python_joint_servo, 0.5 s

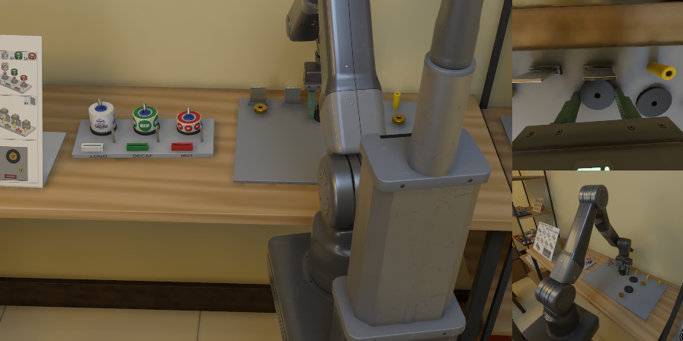R joints 0 49 87 0 43 6, 567 -70 22, 0 0 -100, -11 -99 0, 57. Torso joints 442. Base. Camera -807 298 975, 77 -12 -62, -14 -99 1
arm.servo_j([0.008, 0.859, 1.521, -0.002, 0.758, 0.103])
arm.gripper.move(0.057)
torso.move(0.442)
base.move(0.000, 0.000, 0.000)

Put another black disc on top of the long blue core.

arm.servo_j([0.003, 0.783, 1.512, -0.002, 0.842, 0.108])
arm.gripper.move(0.047)
